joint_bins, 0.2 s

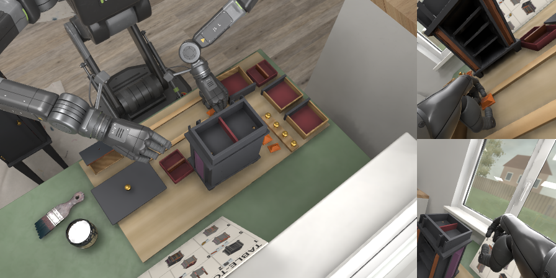R joints 109 58 -101 94 101 -19 15, 619 -190 1087, 35 50 -79, 80 29 53, 8, tips 17 29 106, 19 60 107, 6 44 68, -10 41 60, -20 38 55. L joints 93 23 -123 113 22 -75 117, 484 64 790, 22 0 -97, -97 -1 -22, 15, tips 17 -24 107, 18 -65 108, 6 -44 74, -10 -40 66, -21 -39 60. Torso joints 254. Base. Camera 967 -325 1887, -34 26 -90, 59 81 1

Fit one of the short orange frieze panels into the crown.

128 128 128 128 128 128 128 20 128 128 128 128 128 128 128 128 128 128 128 128 128 128 128 128 128 128 128 128 128 128 24 128 127 128 128 130 128 128 128 128 128 128 128 128 128 128 128 128 128 128
